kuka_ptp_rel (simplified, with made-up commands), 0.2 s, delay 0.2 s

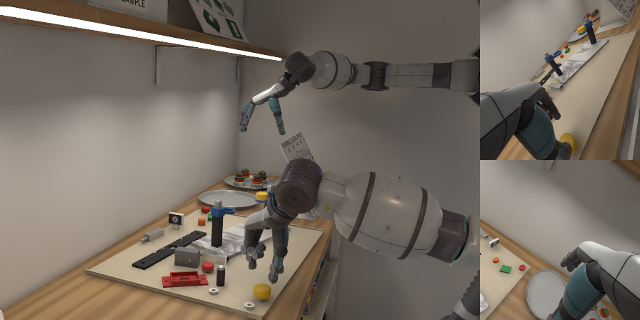R joints 99 41 -86 102 55 -75 65, 772 -106 1129, 0 0 -100, 100 0 0, 119, tips 21 -14 152, 30 130 154, 6 130 155. L joints 15 48 9 95 71 -74 -41, 592 532 897, 1 0 -100, -80 60 -1, 32, tips 21 -22 153, 22 -95 155, 9 -54 93. Torso joints 544. Base. Camera 376 1467 1327, 28 -94 -19, -95 -30 5

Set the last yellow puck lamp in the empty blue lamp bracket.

L: PTP_REL {A1 0.01, A2 0.03, A3 0.04, A4 -0.10, A5 0.06, A6 -0.01, A7 -0.10}
L: GRIP(32.4)
